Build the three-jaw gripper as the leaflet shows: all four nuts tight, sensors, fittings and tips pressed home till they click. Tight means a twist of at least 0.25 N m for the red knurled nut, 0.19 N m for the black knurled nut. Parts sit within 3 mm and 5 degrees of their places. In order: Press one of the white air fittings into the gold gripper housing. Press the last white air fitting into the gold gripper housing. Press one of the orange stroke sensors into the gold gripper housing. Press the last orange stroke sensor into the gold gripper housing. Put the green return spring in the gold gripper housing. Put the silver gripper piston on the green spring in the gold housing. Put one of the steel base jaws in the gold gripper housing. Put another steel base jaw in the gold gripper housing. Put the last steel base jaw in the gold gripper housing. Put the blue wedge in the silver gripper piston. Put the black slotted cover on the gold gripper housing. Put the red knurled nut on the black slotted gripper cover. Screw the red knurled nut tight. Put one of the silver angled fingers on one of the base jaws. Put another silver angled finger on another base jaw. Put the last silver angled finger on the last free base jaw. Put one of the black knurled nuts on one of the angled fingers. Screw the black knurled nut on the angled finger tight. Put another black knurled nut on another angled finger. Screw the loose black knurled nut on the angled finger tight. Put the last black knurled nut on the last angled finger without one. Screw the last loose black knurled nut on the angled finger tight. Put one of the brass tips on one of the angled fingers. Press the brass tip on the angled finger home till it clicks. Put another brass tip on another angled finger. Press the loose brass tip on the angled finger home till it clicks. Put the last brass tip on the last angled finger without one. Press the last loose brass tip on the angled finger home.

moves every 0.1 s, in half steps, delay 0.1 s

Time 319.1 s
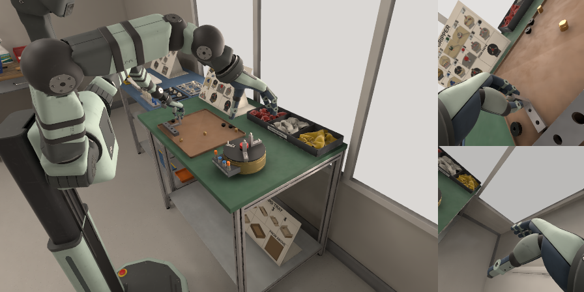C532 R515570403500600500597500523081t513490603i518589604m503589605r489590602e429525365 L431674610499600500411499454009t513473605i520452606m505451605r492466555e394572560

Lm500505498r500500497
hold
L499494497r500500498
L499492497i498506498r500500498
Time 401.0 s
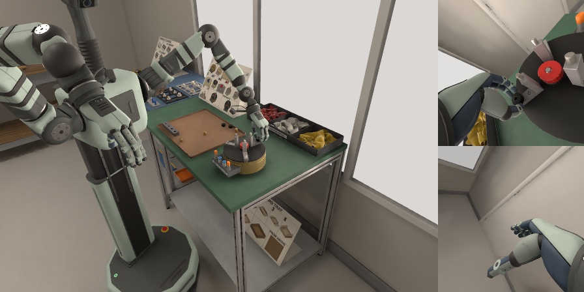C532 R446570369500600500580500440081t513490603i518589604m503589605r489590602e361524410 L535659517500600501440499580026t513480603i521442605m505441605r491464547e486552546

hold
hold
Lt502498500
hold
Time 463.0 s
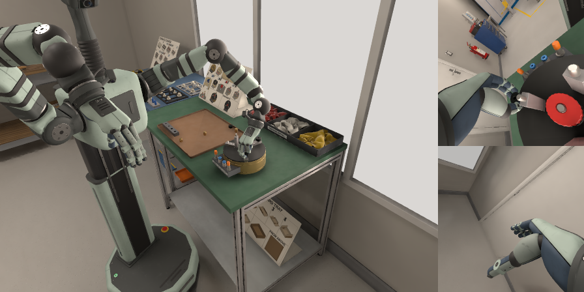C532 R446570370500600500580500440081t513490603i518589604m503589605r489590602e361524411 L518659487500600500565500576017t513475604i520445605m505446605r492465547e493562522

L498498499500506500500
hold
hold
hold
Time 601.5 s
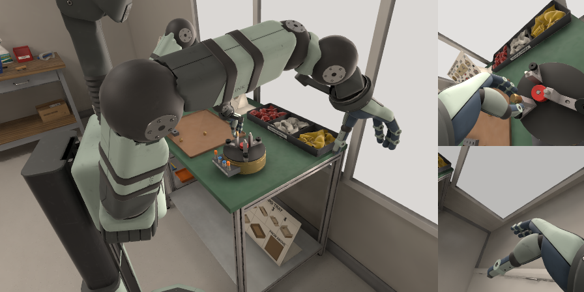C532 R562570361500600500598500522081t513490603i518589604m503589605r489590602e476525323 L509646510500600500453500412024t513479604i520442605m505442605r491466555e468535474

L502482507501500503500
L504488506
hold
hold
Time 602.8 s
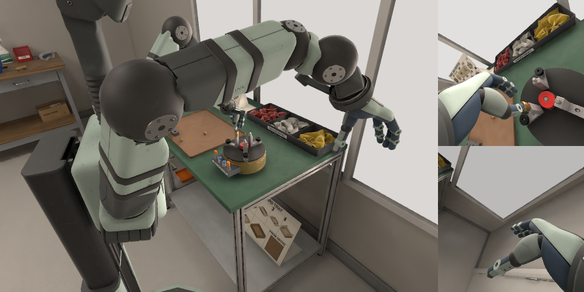C532 R562570361500600500598500522081t513490603i518589604m503589605r489590602e476525323 L511642514500600500453500412024t513479604i520442605m505442605r491466555e465534475

L498510499
L496514499
L497518501
L497520501
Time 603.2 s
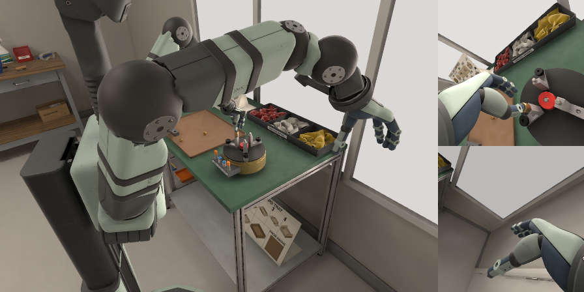C532 R562570360500600500598500522081t513490603i518589604m503589605r489590602e476525323 L511643514500600500453500412025t513480604i520442605m505442605r491466555e466535476

L497520501t500499500
L496520501
L497500501t500499501
hold
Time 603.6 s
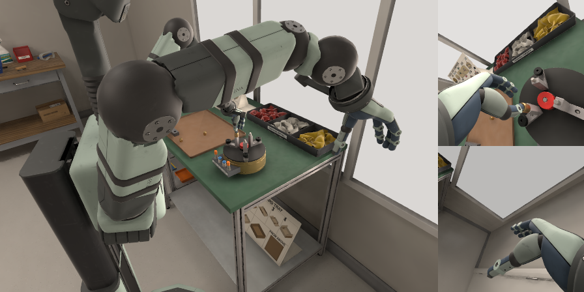C532 R562570360500600500598500522081t513490603i518589604m503589605r489590602e476525323 L511644514500600500452500412024t512479604i520442605m505442605r491466555e467536476

Lt500500501
L496502501
hold
Lt501499499
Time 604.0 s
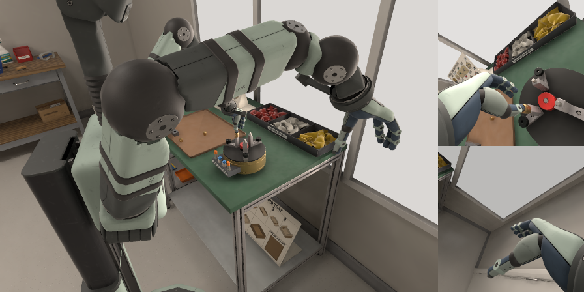C532 R562570361500600500598500522081t513490603i518589604m503589605r489590602e476525323 L511643514500600499453499412024t512479605i520442605m505442605r491466555e466535476

L496502501
hold
L496498499
L496496499
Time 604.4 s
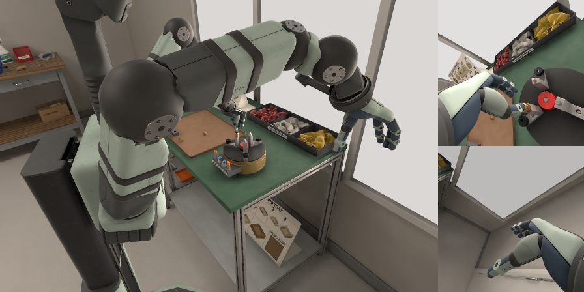C532 R562570360500600500598500522081t513490603i518589604m503589605r489590602e476525323 L511643514500600500453499412024t513479604i520442605m505442605r491466555e466535476

L498492499
L498486499
L496478499
L496470499
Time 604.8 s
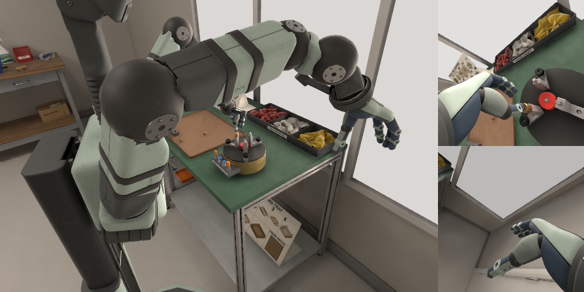C532 R562570361500600500598500522081t513490603i518589604m503589605r489590602e476525323 L511642514500600500453500412024t513479604i520442605m505442605r491466555e466534475

L494470504
L482480523
L468494544
L455506565
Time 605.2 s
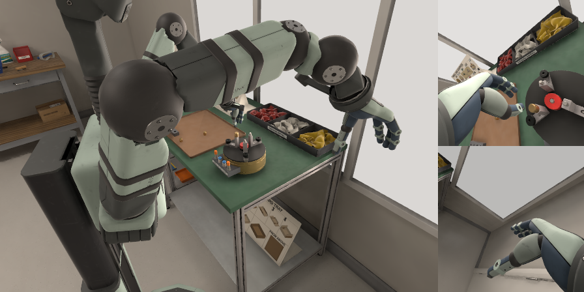C532 R562570360500600500598500522081t513490603i518589604m503589605r489590602e476525323 L509637516500600500453500412024t513479604i520442605m505442605r491466555e461531475

L444514578500498500500
L437528588
L431542593
L431550593503498499500
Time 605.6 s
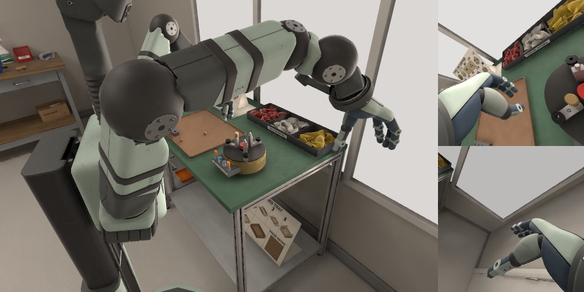C532 R562570361500600500598500522081t513490603i518589604m503589605r489590602e476525323 L498640532499600500453499412024t513479604i520442605m505442605r491466555e453534487

L433554594
L433558594
L436556590500498500500
L438556585
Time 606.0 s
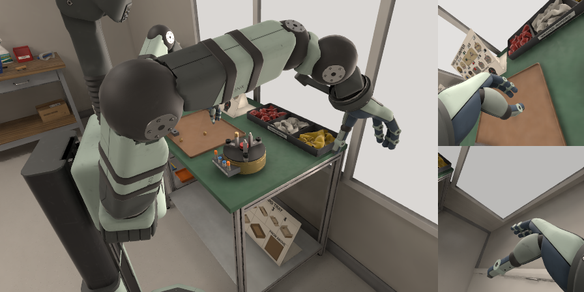C532 R562570361500600500598500522081t513490603i518589604m503589605r489590602e476525323 L483653553499600500454500411024t513479604i520442605m505442605r491466555e446544502

L443554576
L449552565
L462548551
L477546530
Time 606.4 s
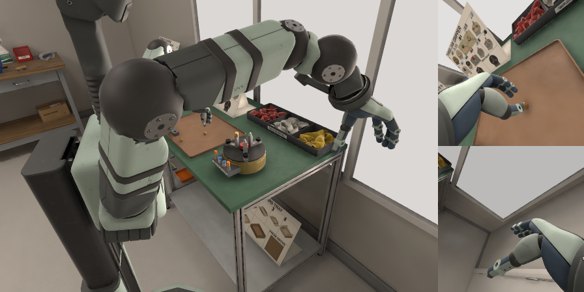C532 R562570361500600500598500522081t513490603i518589604m503589605r489590602e476525323 L471665570499600500455499411024t513479604i520442605m505442605r491466555e441558513

L489540513503498499500
L495528503
L496516499
hold
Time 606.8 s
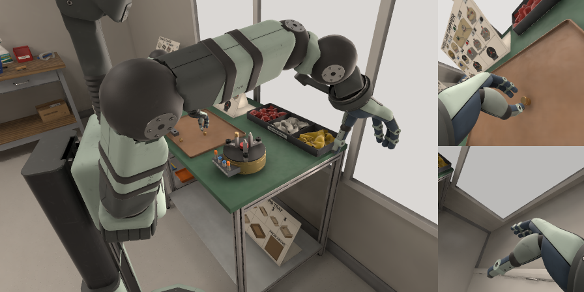C532 R562570361500600500598500522081t513490603i518589604m503589605r489590602e476525323 L467674575499600500455500411024t513479604i520442605m505442605r491466555e439567517

hold
hold
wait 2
L500496494
hold
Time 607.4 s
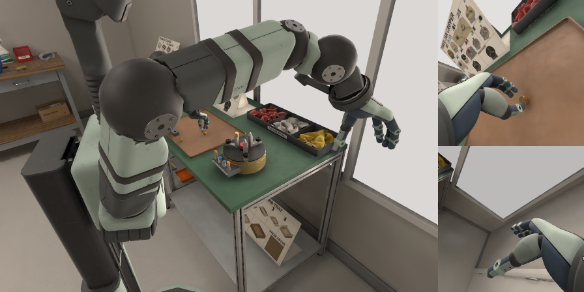C532 R562570361500600500598500522081t513490603i518589604m503589605r489590602e476525323 L467675575499600501455500411024t513479604i520442605m505442605r491466555e439568517

hold
hold
L501504498t500502500i500498500m500498500e494508504
L501510498
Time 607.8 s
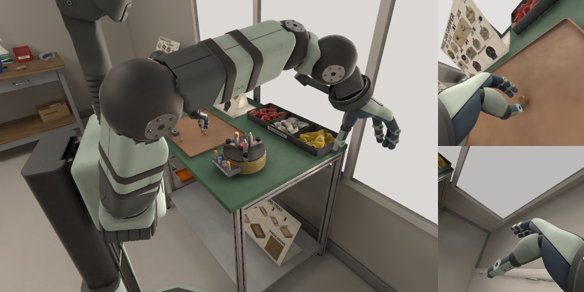C532 R562570361500600500598500522081t513490603i518589604m503589605r489590602e476525323 L467675574499600501455500411024t513479604i520442605m505442605r491466555e439567517

L499518497499502502500
L499522497
L499518497
L499512497
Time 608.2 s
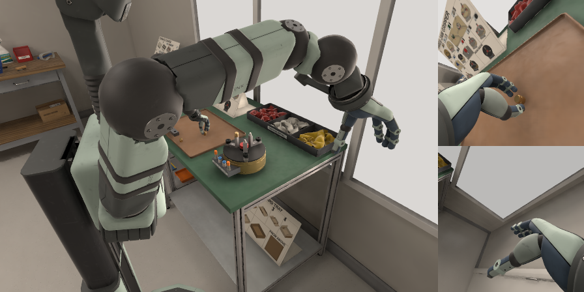C532 R562570361500600500598500522081t513490603i518589604m503589605r489590602e476525322 L468679574498600500455499411027t513480604i520441605m505440605r491466555e439571519

L499506497
hold
hold
hold
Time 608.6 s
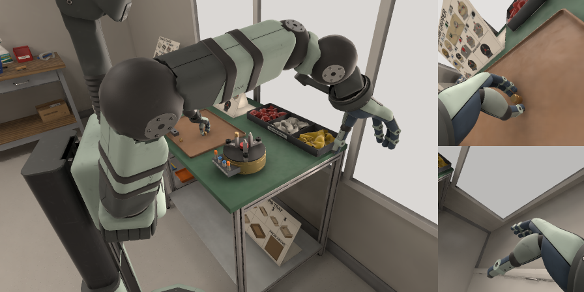C532 R562570361500600500598500522081t513490603i518589604m503589605r489590602e476525322 L468681574498600500455499411028t513481604i520440605m505440605r491466555e439573519

Lt500497500i500504500m500504500
Lt500496500i500505500m500505500
Lt500496500i500505500m500505500
Lt500496500i500505500m500505500
Li500505500m500505500
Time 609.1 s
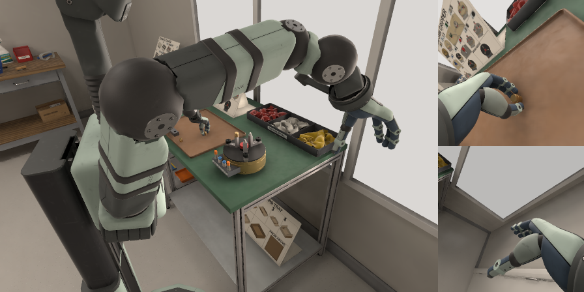C532 R562570361500600500598500522081t513490603i518589604m503589605r489590602e476525322 L468681574498600500455499411019t513477604i520445605m505445605r491466555e439573519

Lt500497500i500505500m500505500
Lt499497501i499506500m500505500
Lt499497501i499506500m500505500
Lt499500500i499501500m500501500
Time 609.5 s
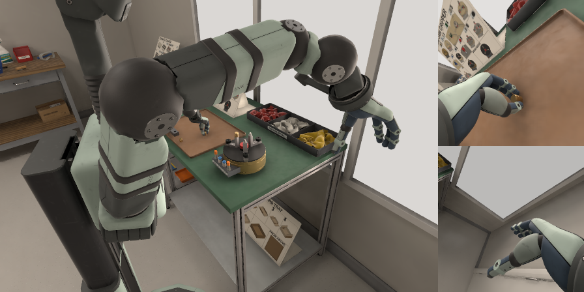C532 R562570361500600500598500522081t513490603i518589604m503589605r489590602e476525322 L468681574498600500455499411012t513475605i520451606m505451606r491466555e439573519

Lt501494498i499502499m500502499
Lt502488496i499504498m500504497r500500498
Lt502485495i499507497m500506496
Lr500500497
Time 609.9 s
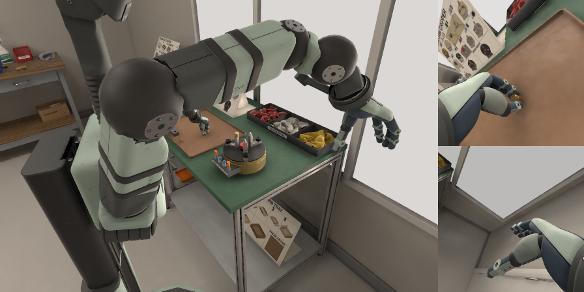C532 R562570361500600500598500522081t513490603i518589604m503589605r489590602e476525322 L468681574498600500455499411009t513473604i520451606m505451605r491466554e439573519

Lt501486495i499508497m500507497
Lr500500498
Lr500500498
Lt501487496m499508497r500500498
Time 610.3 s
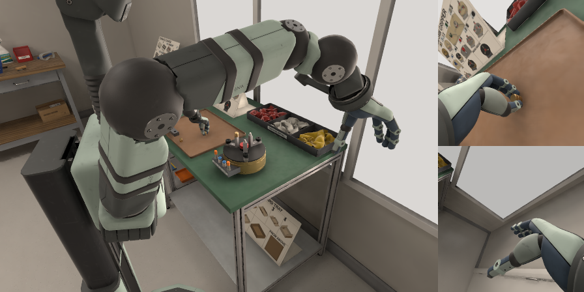C532 R562570361500600500598500522081t513490603i518589604m503589605r489590602e476525322 L468681574498600500455499411008t513472604i521452605m505451605r491466551e439573519

hold
L499494497r500499498
L499490497
L499486497
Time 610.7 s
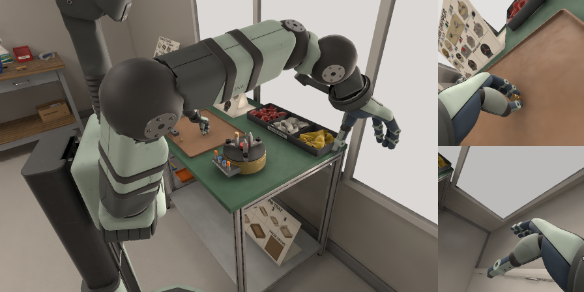C532 R562570361500600500598500522081t513490603i518589604m503589605r489590602e476525322 L468681574498600500455499411008t513473604i521452605m505452605r491465549e439573519

L499480497r500499498
L499474497
L502468494
L506460489
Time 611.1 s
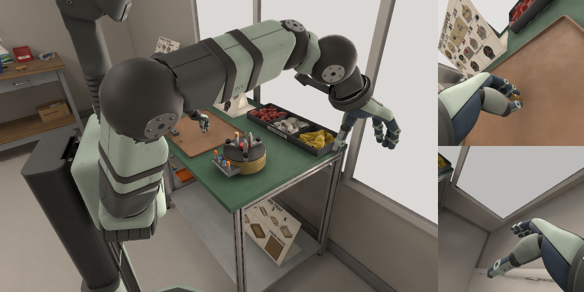C532 R562570361500600500598500522081t513490603i518589604m503589605r489590602e476525322 L468675574499600500455499411008t513473604i521452605m504452605r491464547e439568518

L517452474500502500500
L534450454498504499500
L550446439500506500500
L561440425500508500500
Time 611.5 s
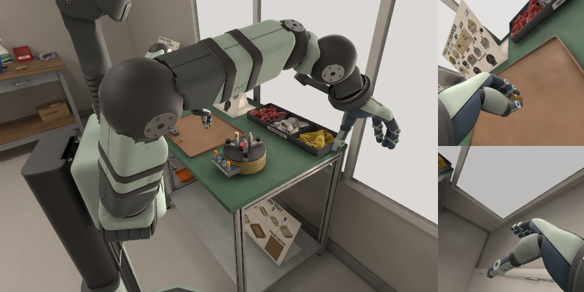C532 R562570361500600500598500522081t513490603i518589604m503589605r489590602e476525322 L474666567499600500453499412008t513473604i521452605m504452605r491464547e441560514

L568436415500508500500
L572436412500506500500
L571438414500506500500e526450448
L572440412498508499500e527454446
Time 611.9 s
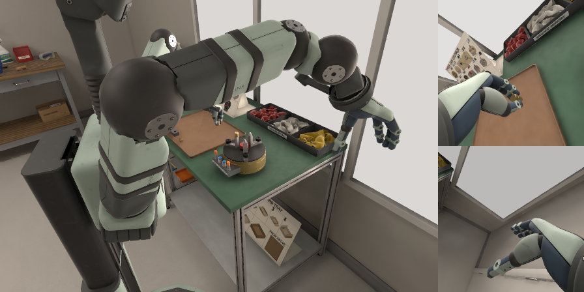C532 R562570361500600500598500522081t513490603i518589604m503589605r489590602e476525322 L490653550499600500448500414008t513473604i521452605m504452605r491464547e448546504

L574442411498510499500e533456439
L572444410500508500500e536464436
L574448411500508500500
L574452411500508500500
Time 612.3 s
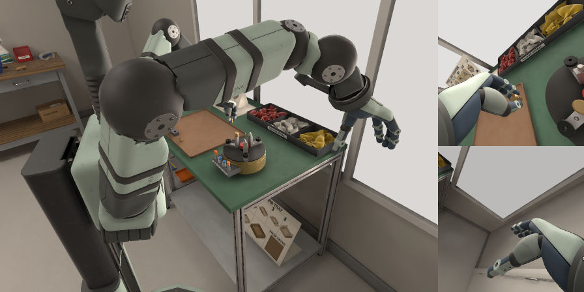C532 R562570361500600500598500522081t513490603i518589604m503589605r489590602e476525323 L506641531500600500443500418008t513473604i521452605m504452605r491464547e454537491

L566466417500508500500
L556488428500506500500
L546508446498506499500
L528528465
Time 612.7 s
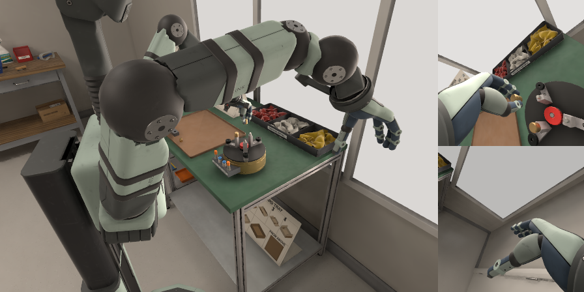C532 R562570360500600500598500522081t513490603i518589604m503589605r489590602e476525323 L521636514500600500439500421008t513473604i521452605m504452605r491464547e462533478

L514534484
L504526495
L498514499
hold
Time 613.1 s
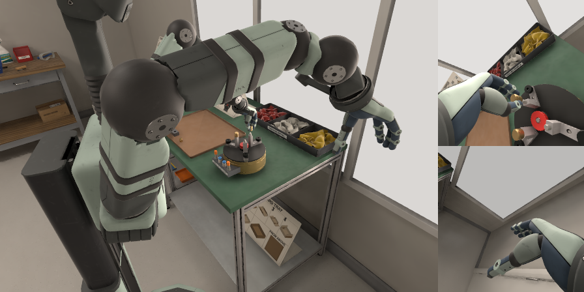C532 R562570361500600500598500522081t513490603i518589604m503589605r489590602e476525323 L524642511500600500438500422008t513473604i521452605m504452605r491464547e468537477

hold
Lt500486495m500506497
hold
hold
